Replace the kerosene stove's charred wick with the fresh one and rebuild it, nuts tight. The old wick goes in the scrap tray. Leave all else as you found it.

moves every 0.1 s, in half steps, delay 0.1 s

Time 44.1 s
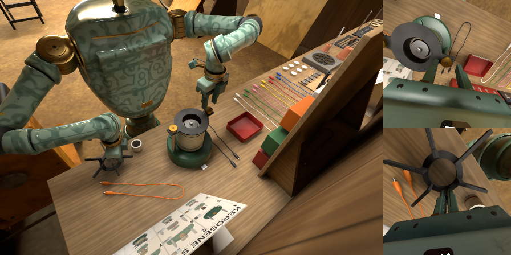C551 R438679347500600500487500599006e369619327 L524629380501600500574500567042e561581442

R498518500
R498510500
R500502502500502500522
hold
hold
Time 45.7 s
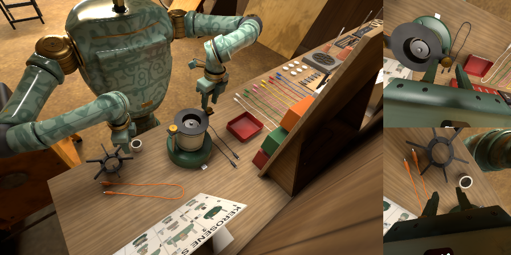C551 R452654349500600500488500599042e385610321 L524629380501600500574500567042e561581442

R585432513
R583434515
R585432513
R587438514
R587446514
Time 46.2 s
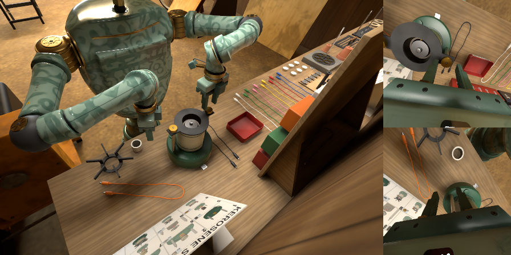C551 R474636352500600500488499599042e411599321 L524629380501600500574500567042e561581442

R577466513
R560484509
R534496504
hold
hold
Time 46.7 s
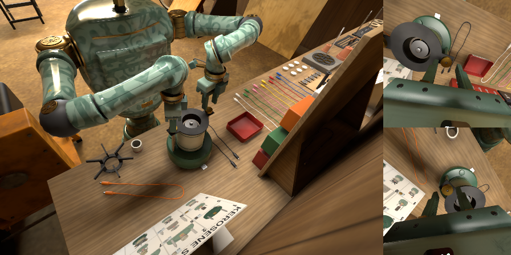C551 R492628355499600500488499599042e427592326 L524629380501600500574500567042e561581442

hold
hold
hold
R498514500500510500500 L500510498500512500500
R498528500500522500500 L501522496500526500500
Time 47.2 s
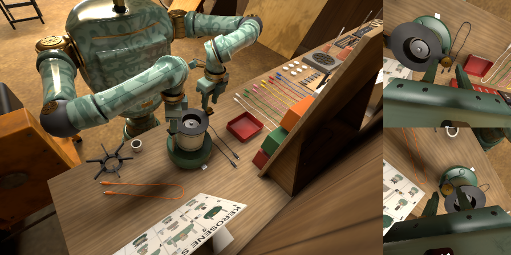C551 R492629355500600500489500599042e427592326 L524629380501600500575500566042e561581442

R498530500498528500500 L499526496500544500500
R500524502500528500500 L499524498500558500500e502510500
R500514502500520500500 L500520502500552500500e502512500
L500514502500538500500
L500506502500522500500
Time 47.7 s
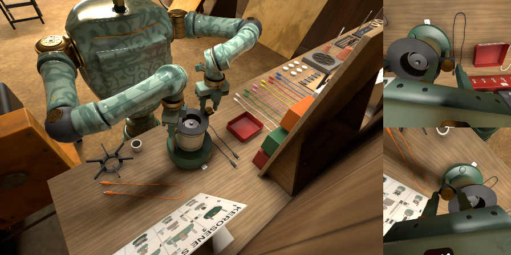C551 R492635355500600500510500600042e427598326 L524635380500600500595500531042e562584442

R500498500500500500480 L500500500500508500480
hold
hold
hold
R498498500500492500500 L500500500500492500500
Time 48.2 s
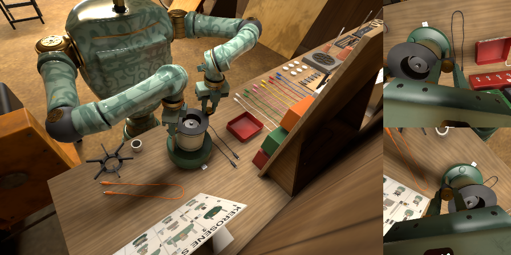C551 R492635355500600500510500600028e427598326 L524636380500600500597500524029e562584442

R498498500500454500500 L500500500500452500490
R498498500498412500490 L500500500500410500500
R498498500498388500500 L500500500500390502500
R498498500498386500500 L500500500500388502500
R498498500498384500500 L500500500500386502500e501528496
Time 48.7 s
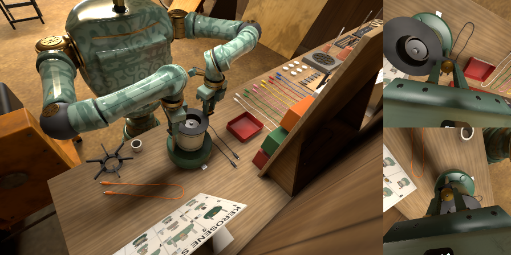C551 R492635355500600500449500586028e426594326 L524636380500600500563500578028e562586441

R498498500498386500500 L500500500498386501500
R498498500498386500500 L500500500498386500500
R498498500498384500500 L500500500498386500500
R498498500498384500500 L500500500498386501500e499532498
R498498500498386500500e498480501 L500500500498388501500
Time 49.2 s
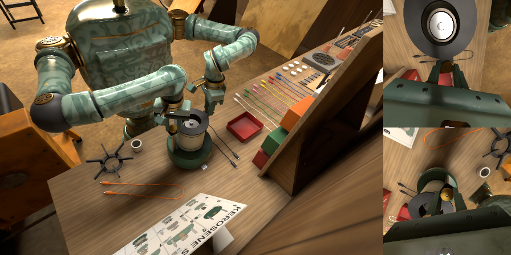C551 R492635355500600500400500499028e425586326 L524636379500600501464500593028e562592440

R498498500498386500500 L500500500498388500500
R498498500500384500500 L500500500498386500500
R498498500500384500500 L500500500498386500500e498514500
R498498500500386500500 L500500500498386500500e500502500
R498498500500386500500 L500500500500388500500e500498500
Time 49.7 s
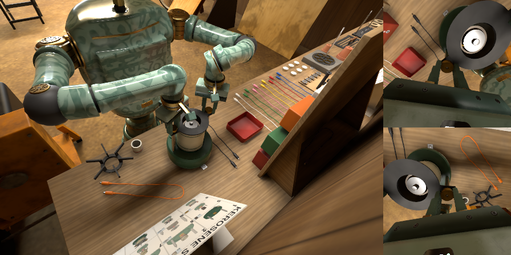C551 R492635355500600500451500413028e425581326 L524636379500600500401500516028e561599439

R498498500500386498500 L500500502500388500500e500500500
R498498500500386498500 L500500502500386500500e500500500
R498498500500386500500 L500500502500386500500e500498500
R498498500500384500500 L500500502500386500500e500498500
R498498500500386500500 L500500502500386500500
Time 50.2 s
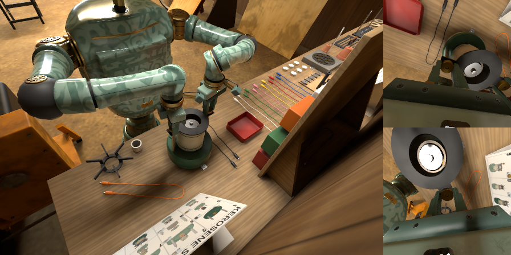C551 R492635355500600500551500414028e424576327 L524636379500600500437500423028e561598439

R498498500498386500500 L500500500500388502500e500504500
R498498500498386500500 L500500500498388501500e501498502
R498498500498386500500 L500500500498388500500e501500502
R498498500500386500500 L500500500498386500500e500502500
R498498500500386500500 L500500500498386500500e500500500
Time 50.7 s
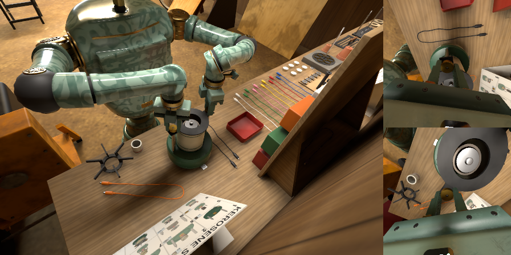C551 R492635355500600500600500500028e424572328 L524636380500600501534501406028e561599439

R498498500500386500500 L500500500498386500500e501498502
R498498500500386500500 L500500500498386500500
R500498500500394498500 L500500500498394500500
R500498500500432498500 L500500500498432500500
R498498500500474500510 L500500500498476500510
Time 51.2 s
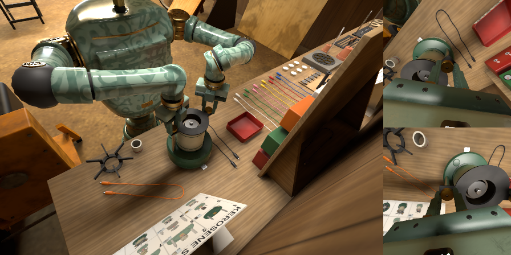C551 R492635355500600500555500584028e425569330 L524635380500600501597500477028e561601438

R498498500500496500509 L500500500500496500508
R500498500
hold
L498498501
hold
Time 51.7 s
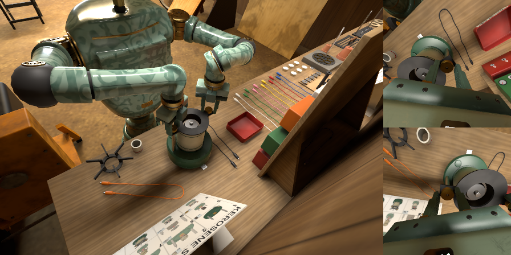C551 R492635355499600500551500586037e425569330 L524636379500600501598500482036e561602438

hold
hold
R500500502500546500500 L500500502500546500500
R500500502500592500500 L500500502500594500500
R500500502500612500500 L500498502500614500500
R500498500500612500500 L498498500500612500500
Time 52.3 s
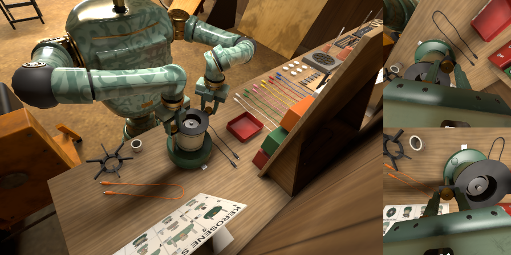C551 R492635355499600500576500565037e425570329 L524636380500600501587500451036e561599439

R498498500498614500500 L498498500500614500500
R498500500498614500500 L500498502500612500500
R500500502500614500500e500518494 L500498502500614500500
R500500502500614498500 L500498500500612500500
R500500500500614500500 L500500500500614500500
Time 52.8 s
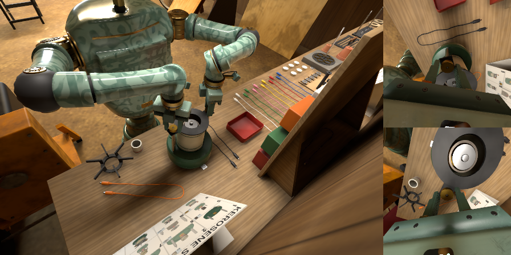C551 R492635355500600500595500468037e425572328 L524635380500600501502501400036e562591440

R498500500500612500500 L500500500500612500500
R500498502500612500500 L500498500498612500500
R500498502500614500500 L500498502498614500500
R500500502500612500500 L498498501500612498500
R500500502500614500500 L498498500500614498500
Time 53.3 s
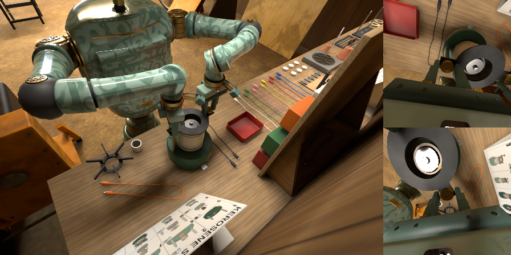C551 R492635355500600500519500402037e425576327 L524636380500600500414500448036e562585442

R498500500500616500500 L498498500500614500500
R498498500500614500500e503522497 L500500502500614500500
R500500502500614500500 L500498502500614500500
R500500502500612500500 L500498500500612500500
R500498500500614500500 L500498500500614500500
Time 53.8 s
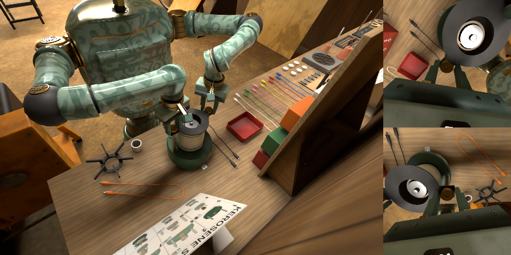C551 R492635355500600500425500434037e425582326 L524636380500600500412500548036e561579442

R498500500500614500500 L500500502500614498500
R500500502500614500500 L500500502500614498500
R500500502500614502500e504530499 L498498500500614500500
R500500500500612502500 L498498500502612500500
R500500500500614500500 L500500500500614498500
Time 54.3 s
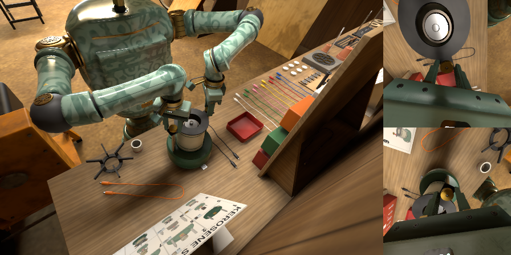C551 R492635355500600500405500532037e425588326 L524636380500600500497500600036e560575443

R500500500500614500500 L500500502500614500500
R498500501500614500500 L500498502500614500500
R500498502500612500500 L500498500500612500500
R500498502500606500500 L500500500500606498500
R500500500500568500500 L500498502500568498500
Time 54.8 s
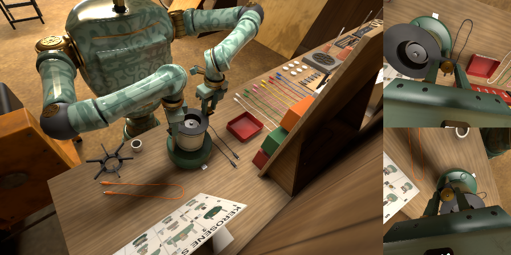C551 R492635355500600500479500598037e427595326 L524636380500600500585501553036e559571443

R498500500500524500485 L498498501500526500486
hold
hold
hold
R500500500500492500500 L498500500500490500500
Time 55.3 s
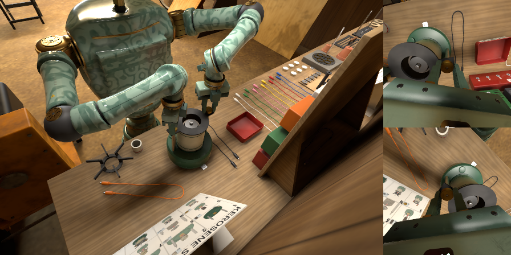C551 R492635355500600500510500600029e427597326 L524635380500600499597500524029e559570443

R500500500500452500490 L498500500500452500490
R498500500500410500500 L498500500500412500500
R498498500500392500500 L498500500500390500500
R498498500500388500500 L498500500500386500500
R498498500498384500500 L500500500500386502500
